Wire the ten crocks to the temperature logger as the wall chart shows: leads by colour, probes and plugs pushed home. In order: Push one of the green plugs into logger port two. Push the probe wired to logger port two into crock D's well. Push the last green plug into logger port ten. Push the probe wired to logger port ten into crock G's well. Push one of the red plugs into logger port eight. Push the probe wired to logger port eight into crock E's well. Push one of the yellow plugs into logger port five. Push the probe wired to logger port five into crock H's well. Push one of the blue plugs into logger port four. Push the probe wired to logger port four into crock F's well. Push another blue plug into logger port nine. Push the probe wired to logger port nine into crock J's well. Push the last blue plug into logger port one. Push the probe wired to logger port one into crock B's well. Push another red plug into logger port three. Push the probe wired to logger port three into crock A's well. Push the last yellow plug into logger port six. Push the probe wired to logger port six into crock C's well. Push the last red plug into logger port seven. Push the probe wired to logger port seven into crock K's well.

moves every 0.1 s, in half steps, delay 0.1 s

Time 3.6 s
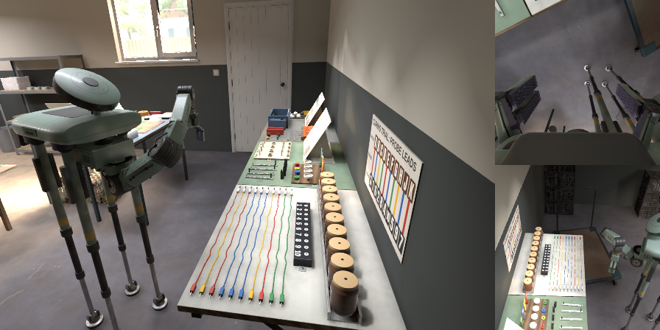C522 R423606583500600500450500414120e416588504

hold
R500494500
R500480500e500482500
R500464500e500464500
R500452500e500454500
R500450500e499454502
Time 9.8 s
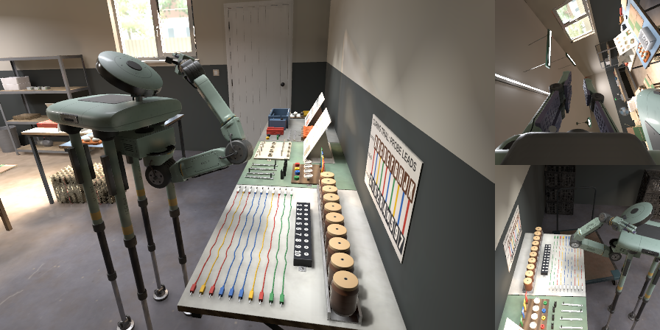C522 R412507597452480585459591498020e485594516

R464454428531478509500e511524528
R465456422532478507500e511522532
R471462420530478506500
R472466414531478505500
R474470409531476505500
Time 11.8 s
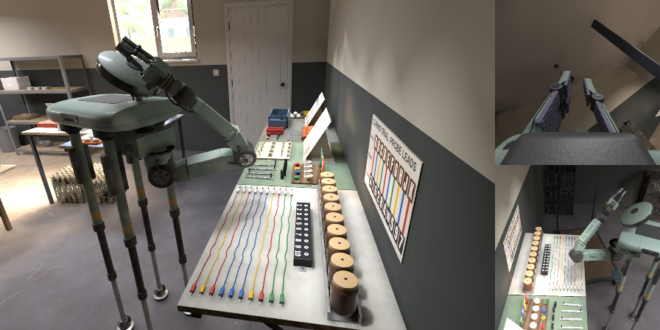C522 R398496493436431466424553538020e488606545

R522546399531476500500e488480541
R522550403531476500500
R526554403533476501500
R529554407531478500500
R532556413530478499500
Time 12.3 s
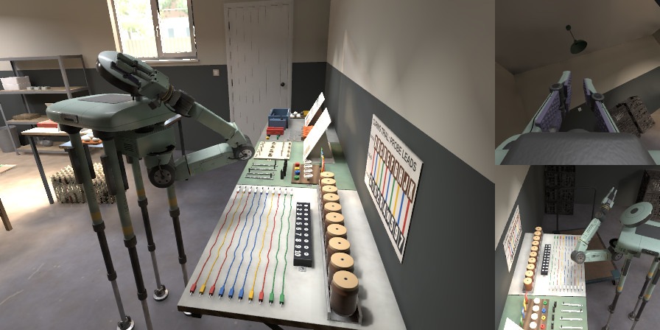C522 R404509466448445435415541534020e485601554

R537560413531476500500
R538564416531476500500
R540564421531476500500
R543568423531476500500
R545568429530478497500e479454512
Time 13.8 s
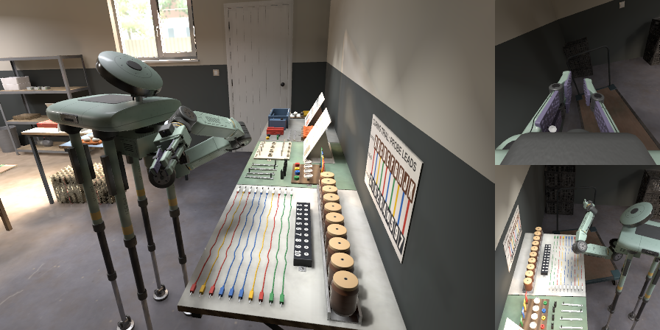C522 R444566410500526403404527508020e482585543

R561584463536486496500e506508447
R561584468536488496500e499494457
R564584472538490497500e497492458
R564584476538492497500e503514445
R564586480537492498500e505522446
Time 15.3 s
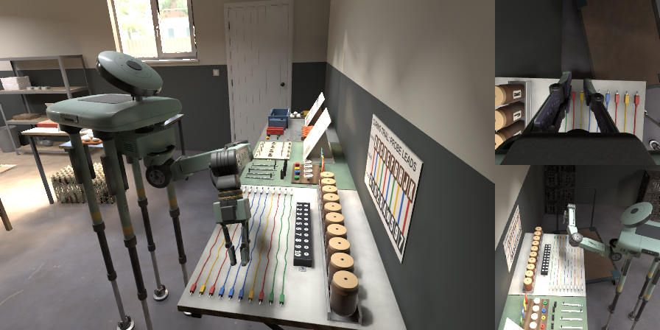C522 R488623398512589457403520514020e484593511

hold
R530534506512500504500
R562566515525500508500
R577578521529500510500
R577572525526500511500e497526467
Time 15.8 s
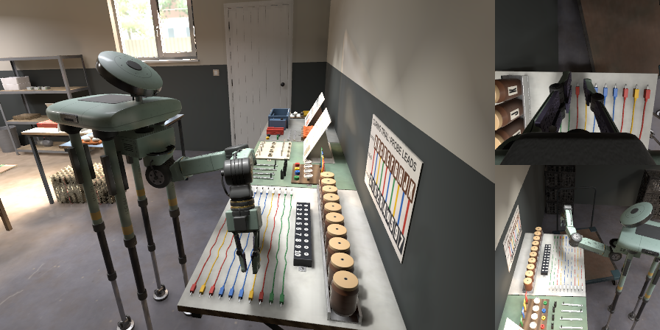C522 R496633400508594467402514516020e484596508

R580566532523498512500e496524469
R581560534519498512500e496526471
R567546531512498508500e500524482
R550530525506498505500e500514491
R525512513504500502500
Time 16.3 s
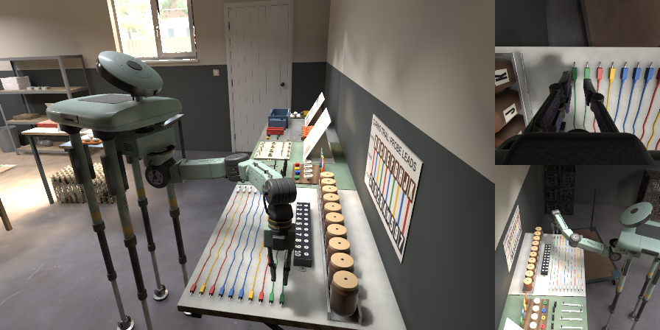C522 R516648408498599483401501516020e483603501

hold
hold
hold
R498534499500498500500
R495568497500496500500
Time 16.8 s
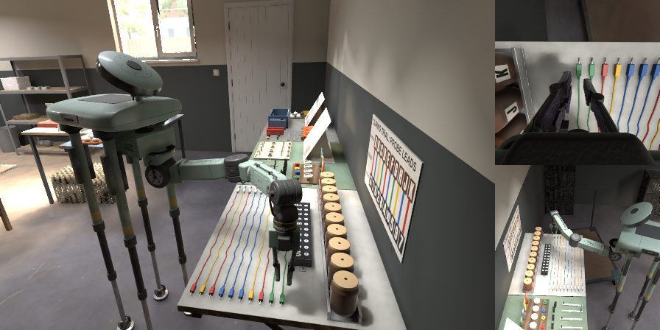C522 R518649409498599484401500516020e483604500

R496572498
R498550499
R500528500
R500518500
hold
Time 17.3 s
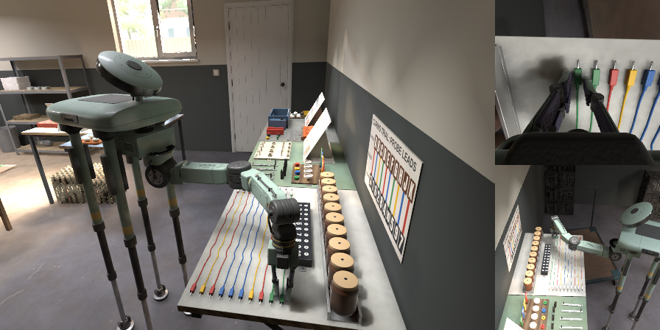C522 R517664409498599485401500515020e484612501

hold
R500500500500500500480
hold
hold
hold
hold
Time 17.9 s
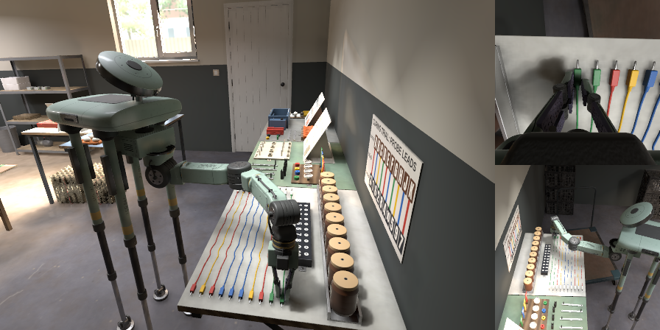C522 R517664409498599485401500515012e485612501

hold
hold
hold
R503476504504508500500e493478492
R504450506510518498500
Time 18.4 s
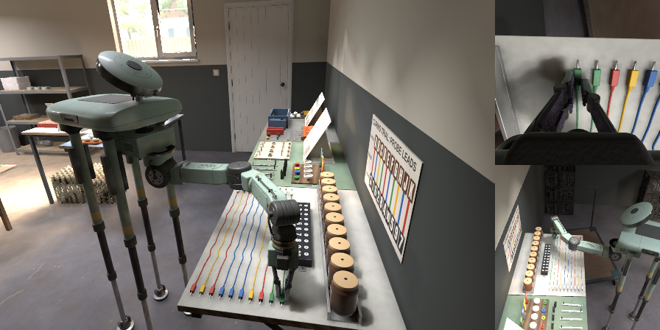C522 R517664409498599485401500515011e485612501

R507428513513526496500
R509418518517530493500
R513418527520532492500
R514422534520532492500
R516428539521530490500
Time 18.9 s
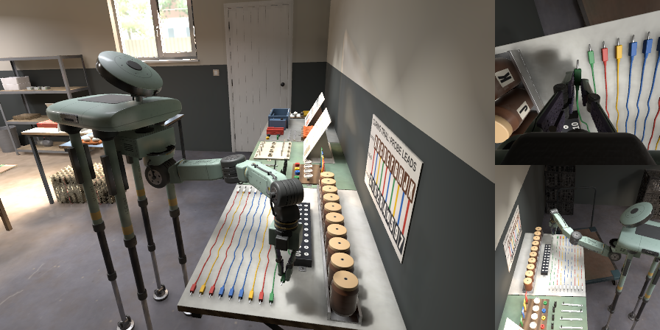C522 R519646413500600498408501538011e480601494

R516434544521530488500e482454495
R520436550521532486500e490454511
R521442556519530485500e500460527
R521450560519528485500e504464540
R521452564519528485500e506462550
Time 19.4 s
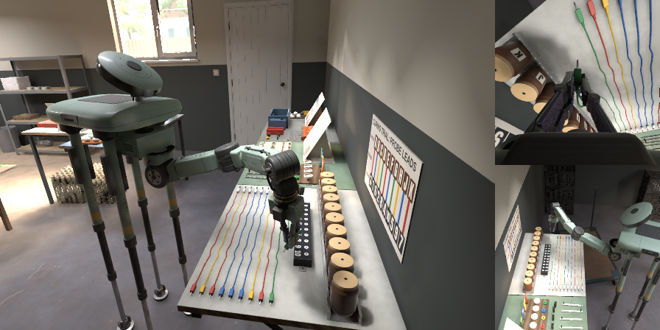C522 R524627426513598514423501563011e477590495

R523456570518528482500e509462558
R524462573519528480500e507466571
R525468575517526479500e506466577
R523470574515526479500e501466583
R522474581516526477500
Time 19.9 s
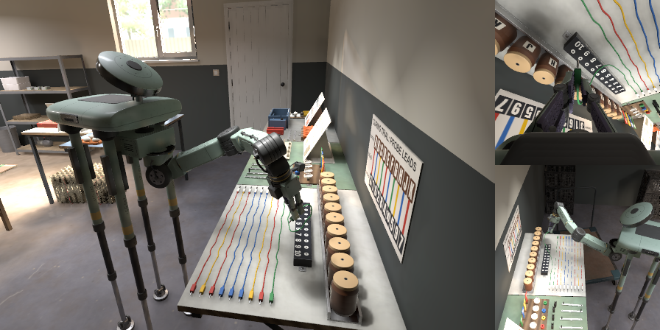C522 R530616445535590524442501582011e479580513

R522480581514524476500e506492595
R525486584513524475500e507504602
R525492584513524475500e504516603
R523496588512524472500e494514609
R522500585509522473500e492524610
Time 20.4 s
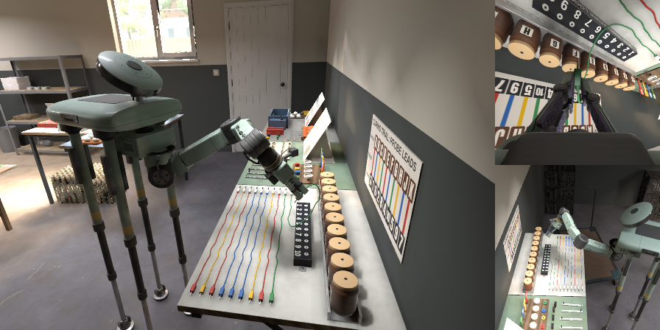C522 R536611467561576523464500593011e479578540

R522506585507522472500e489536611
R526512587508522471500e476534615
R524518586506522470500e470548617
R522526585505522469500e467570615
R521534582503520468500
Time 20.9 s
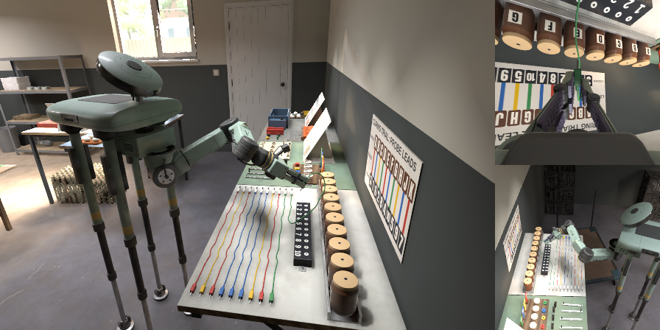C522 R542613491583554513485500599011e474587571

R521544582503520468500
R519556574501520467500
R518570567498518468500
R515588555498516472500
R509594536499512479500
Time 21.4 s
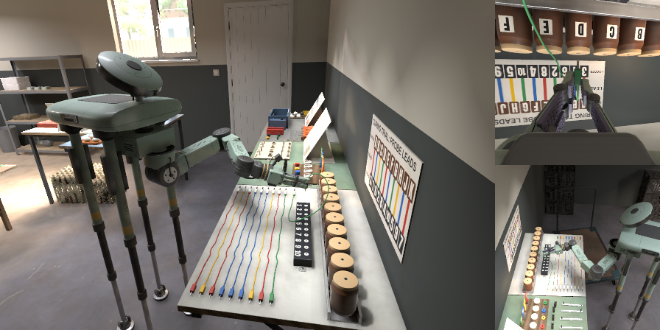C522 R547627512596526497503500600011e458607599

R504580518500506487500
R501558507
R501532503
R500512500500500500500
hold
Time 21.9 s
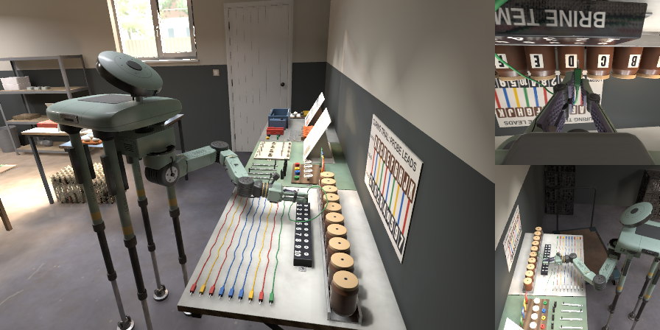C522 R549645517598516491509500600011e453624604

hold
R503516504498500499500
R503532504496500500500
R503532504
R502524501499500502500
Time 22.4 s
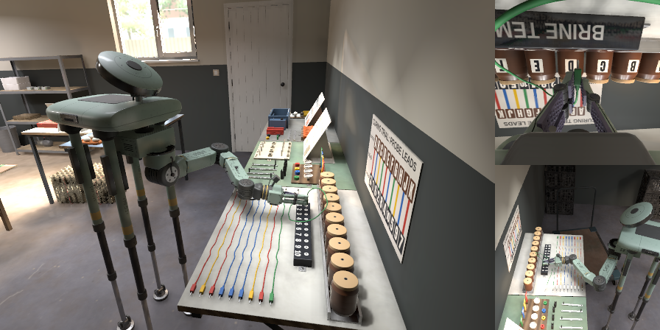C522 R549649517598516491509502600011e452627604

R500518500
R500522500501500503500
R503528499500500504500
R503528499
R503526499
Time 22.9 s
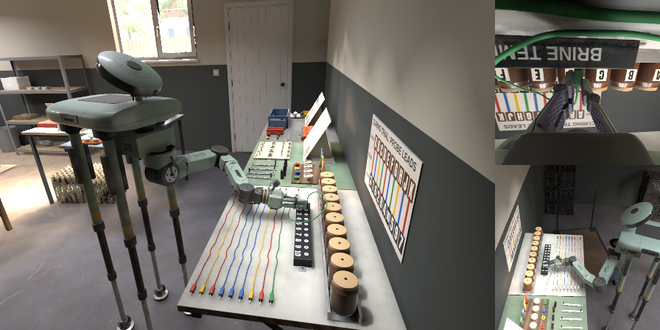C522 R549653517598516491509502600011e452630604

R503522499
R500506500501500503500
R500498500500500500500
R500496500
R500494500
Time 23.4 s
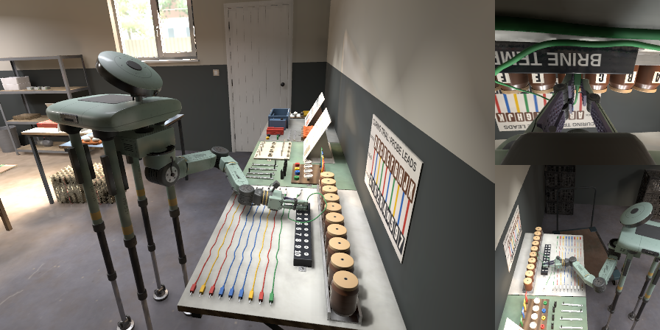C522 R549654517598515491509502600011e452631604

hold
hold
R500496500501500498510
R500496500501500498509
hold
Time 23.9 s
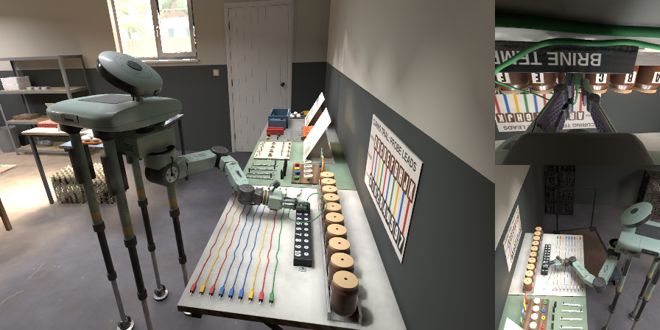C522 R549654517598516491509502600014e452630604

hold
R488500501
R467496503
R447490507
R431486508
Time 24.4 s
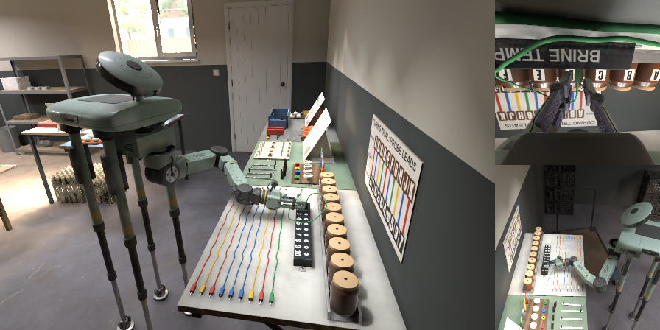C522 R546653517598515491509502600020e450630605

R436478511500494504500
R458468517503484513500
R480462521504478520500
R495462524502474523500
R505464530501472525500
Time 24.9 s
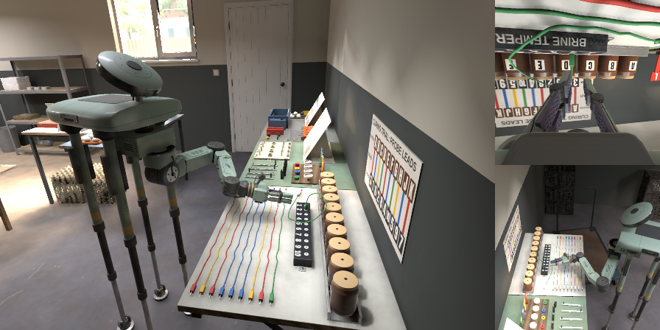C522 R533646521597523500500501600020e448624608

R512468535499470524500
R516474535497470523500
R520478537495472522500
R521482538494472521500
R523486539494472521500
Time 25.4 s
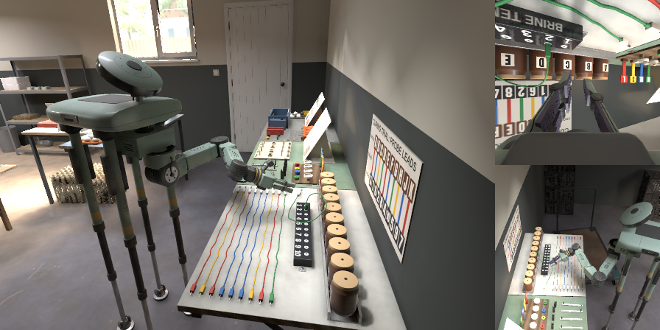C522 R536638530587544523474500597020e456616602

R526490538491472522500
R526496538489472521500e520480479
R525502539490472520500e513464482
R523504539490472520500e510458485
R520506539488472519500e511462483
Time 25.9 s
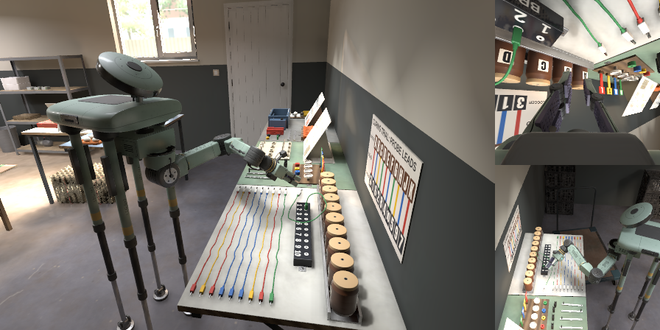C522 R542637541567563539450500586020e461610597

R520510539487472518500e507464486
R520516537485472517500e505464487
R518518536485472517500e506478487
R515520537483472516500e507492490
R513524536481474515500e507492490
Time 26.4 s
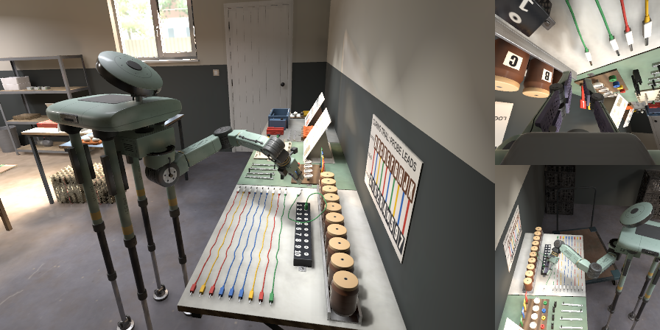C522 R548640552541579545427500568020e464601592

R513524536482474513500e506496492
R512526535482472513500e507510495
R510526530483476512500
R508520524487482507500
R504512513491488504500
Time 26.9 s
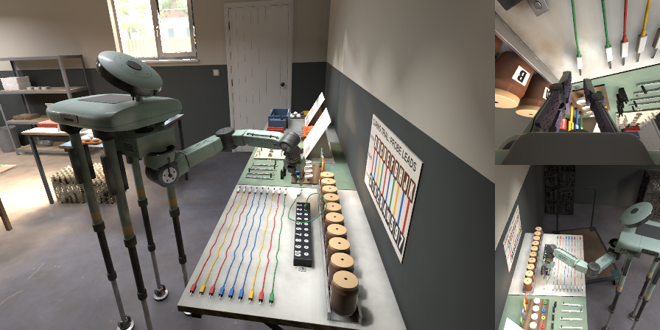C522 R551647561522590538413500550020e465602591

R502504505
hold
hold
hold
R498534499501498498500
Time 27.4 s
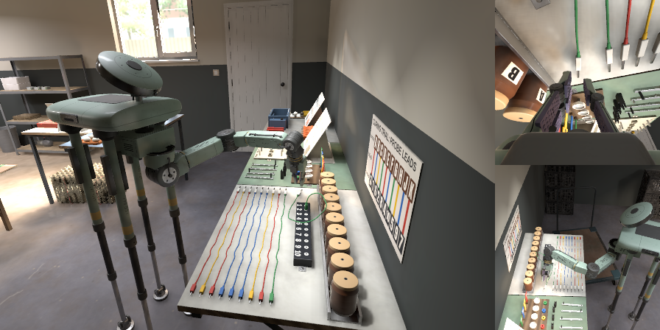C522 R551648563518592536411500545020e466604591

R496566498501496498500
R498568499
R500550500e501520503
R500530500e499506502
R498518499e499506502
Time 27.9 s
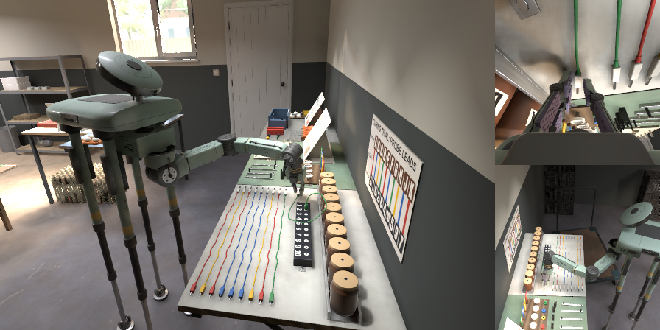C522 R551662563518591537410501544020e466610592

hold
hold
hold
R501500498499500502480
hold
hold
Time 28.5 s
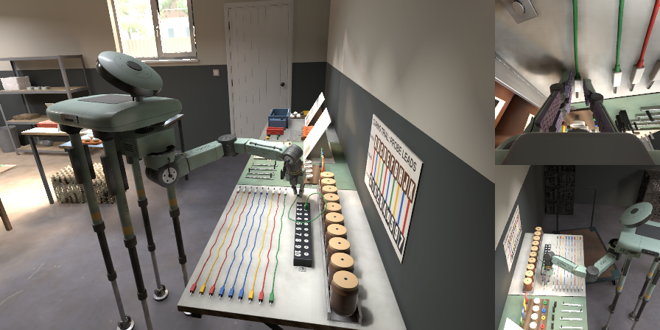C522 R551663562518591536410500544016e466611592

hold
hold
hold
hold
hold
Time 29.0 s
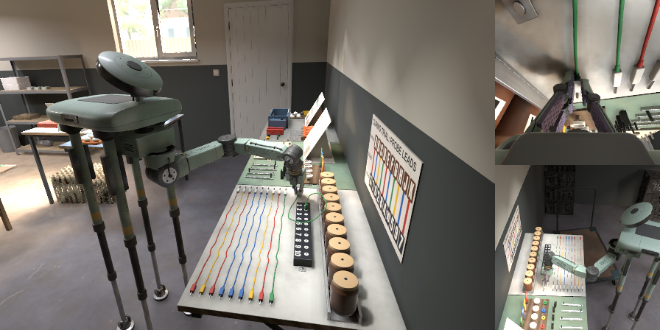C522 R551663562518591536410500544011e466611592

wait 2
R498478499494494504500
R495454497486486506500
R494434495480480508500e503466490
R495424493475478510500e503448486
R498418490473476509500e502446483
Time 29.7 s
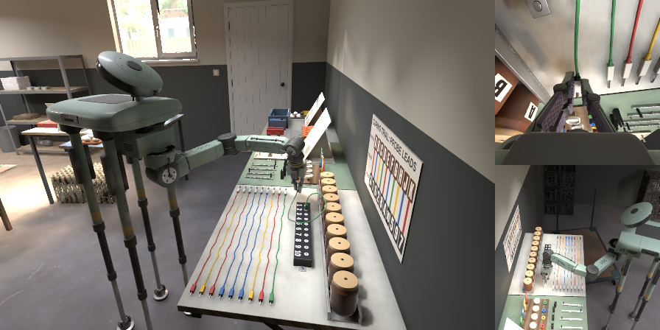C522 R550655562511595529406500535011e467608591

R501418489471474508500e504446479
R505426489472474506500e504460479
R508426488470474505500e506472479
R509430487470474505500
R510434485472474502500
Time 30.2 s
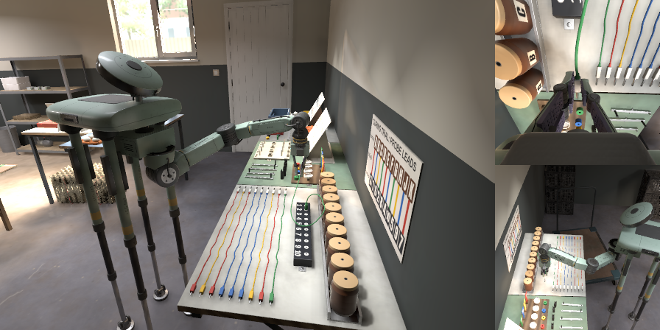C522 R551633559501600504401500512011e468595585

R512436486471474499500
R513438484470476498500
R513444482471476499500
R515448479472474497500e499488493
R516450477471474495500e494490504
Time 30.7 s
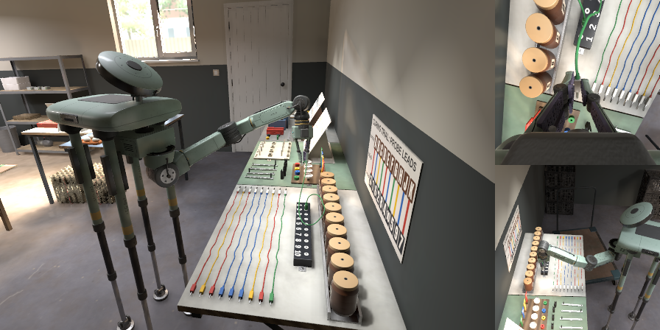C522 R554616554503597477401500488011e470592581

R516452477471474492500e492498512
R515456474471474492500e488506519
R515460470471474492500e486510524
R516466468472476488500
R515472465472476488500
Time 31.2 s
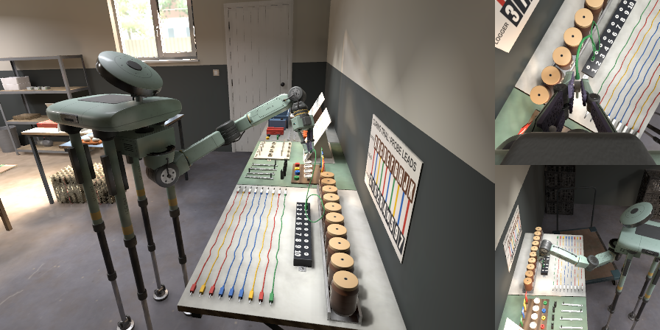C522 R558603547518587454407500464011e468592584

R517476462473474487500e485538535
R517482457474474485500e485542535
R517488453473474482500e478542538
R516494450475476483500
R516506445476476481500
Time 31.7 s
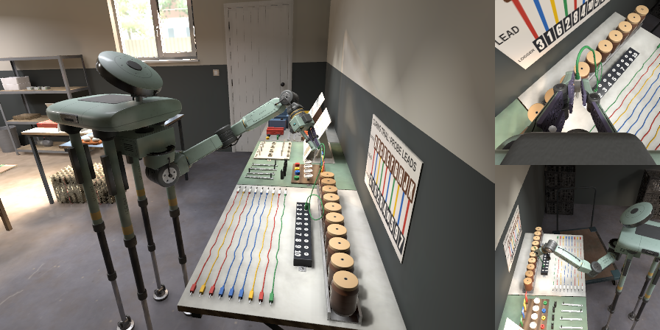C522 R563597536541570442418501442011e463600593

R519520440477474479500
R522538435479474480500
R523558433480476481500e490550515
R523580442484482483500e496554509
R522590453489488486500e500556504
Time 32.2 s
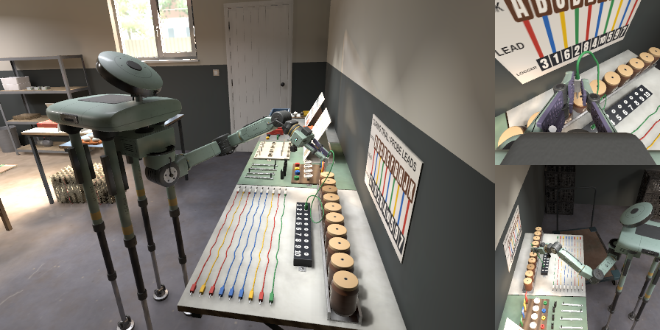C522 R569605520566549443434500425011e460613599

R517582471495494493500
R512564486499498497500
R507536495
R501512498
hold
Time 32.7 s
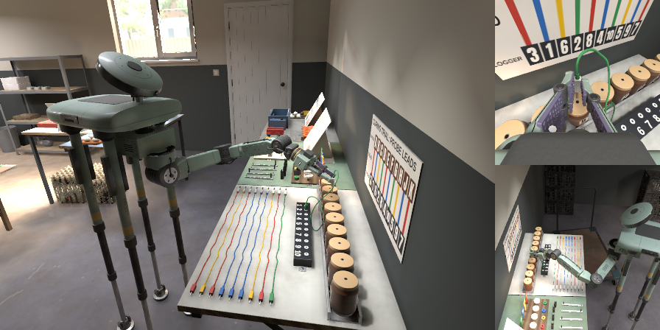C522 R573622512572541444439500421011e460625598

hold
hold
hold
R500514500498500499500
R499526502
R501528503498500499500e494516504
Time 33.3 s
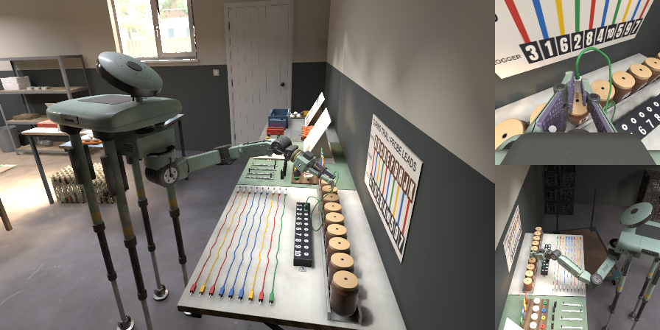C522 R573624512572541444439500421011e460625599

R502526501e494512504
R500528500e497512501
R500540500503498504500e497512501
R503534499
R504532500504500504500
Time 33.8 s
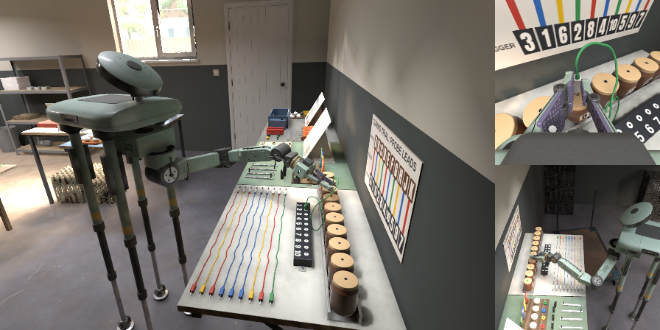C522 R573631513573540444439500421011e458629599

R504534497
R502534496
R504526497
R503518499
R503508499501500503500
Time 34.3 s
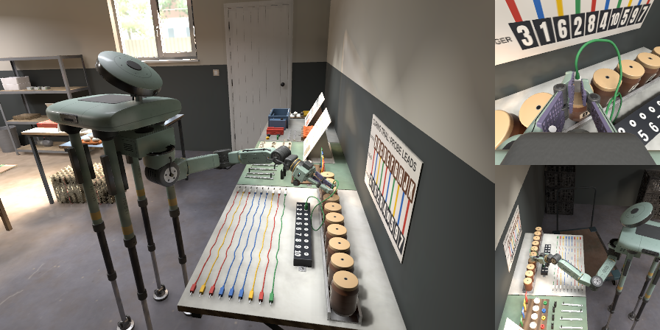C522 R573634513573541445439500421011e458631599

R502500501500500500500
R500498500498500499500
hold
hold
hold
R500498500500500500510
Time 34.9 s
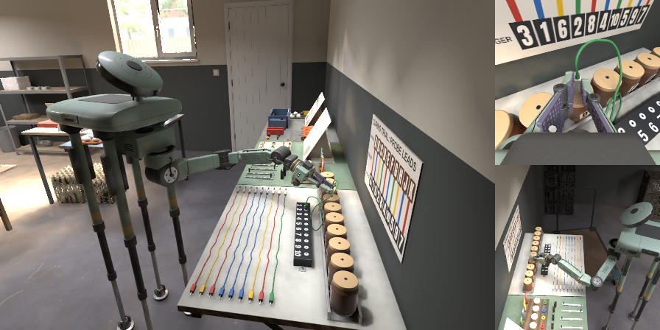C522 R573634513573540444439500421011e458632599

R500498500500500500509
hold
hold
R499500502
R485492512
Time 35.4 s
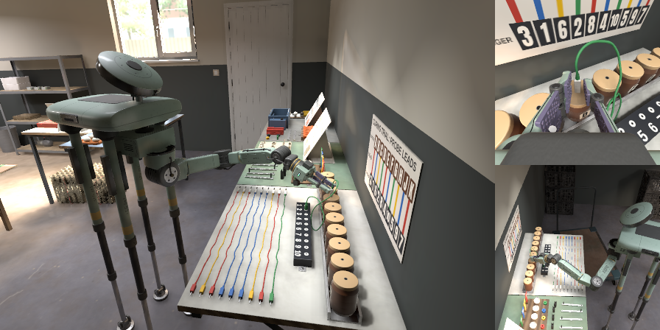C522 R573634513573540444439500421020e458632599

R470482525e472494524
R455472536e458488535
R444466539502502501500e452484538
R439472528507510508500e463476529
R437480509512520515500e477466520
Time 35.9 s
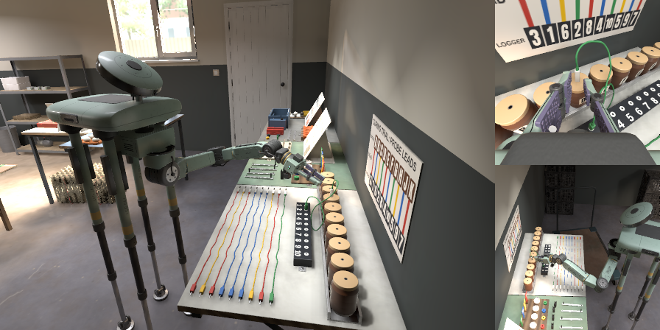C522 R560627521570543443437500422020e448628607

R436484477514526516500e497460505
R431488450518528518500
R433490428519528516500
R435494416519526516500e539450472
R443498409518524513500e545448464
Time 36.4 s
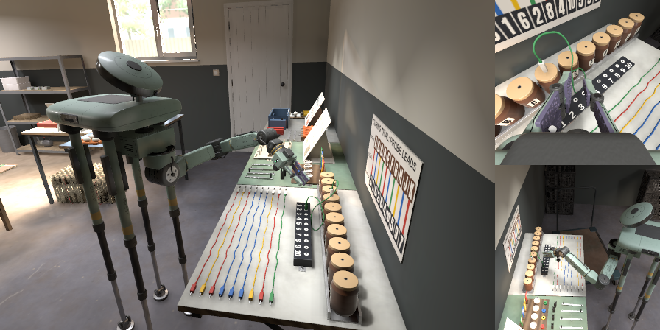C522 R544624509551559437422501438020e450620607

R448500407516522513500e548450457
R453502407517522511500e552458450
R454504405517522511500e553458444
R458508405515520510500e552460437
R461510404516520508500
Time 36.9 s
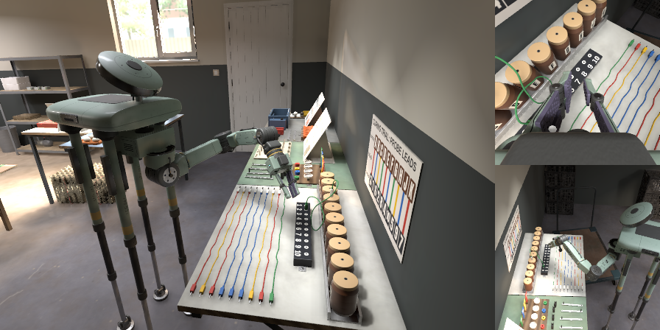C522 R530625481529575440410500456020e466605591

R462512402517520506500
R464514402517520506500e552472414
R466516402517520506500e546468409
R468520403518520505500e541474404
R470522404519520503500e539482396
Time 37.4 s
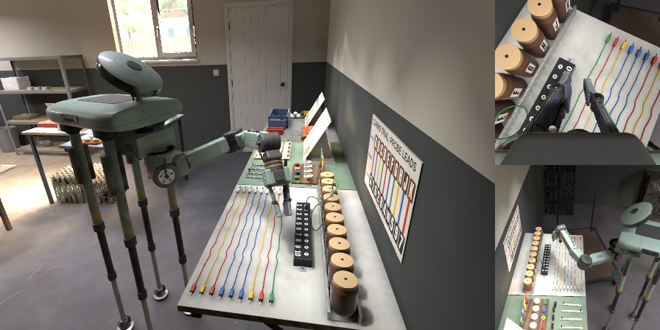C522 R521629457515585449404500472020e477598573

R473524403519520503500e533488394
R474528404519520503500e526488386
R474532404519522503500e520494380
R477536408520522501500e512500378
R479540409521524499500e504504372
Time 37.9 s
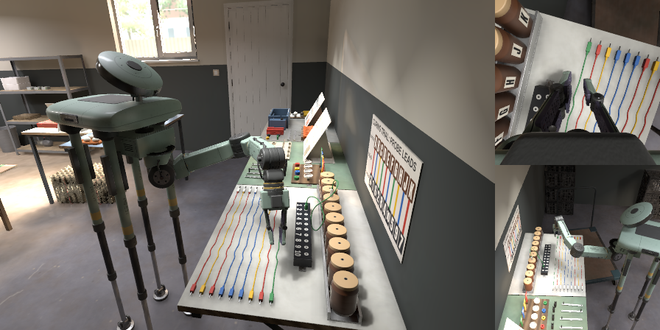C522 R514636431502593463400500493020e486595542

R481544414523526498500
R485548423524524496500
R489544443518520496500
R495532466513514497500
R500516487506508496500
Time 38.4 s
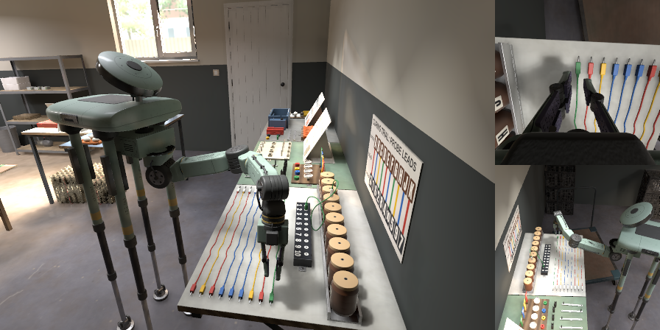C522 R510648411497598483401500514020e484598509

R500506496
R500500500500500500500
hold
hold
R498534499e504510506
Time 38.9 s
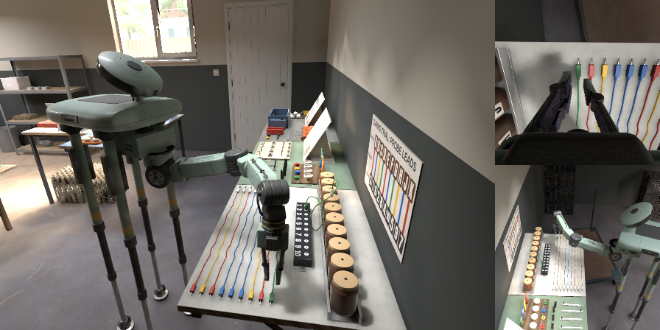C522 R510649410498599485401500516020e483599505

R496566498500498500500e507524508
R498572499
R500552500
R500530500
R500516500
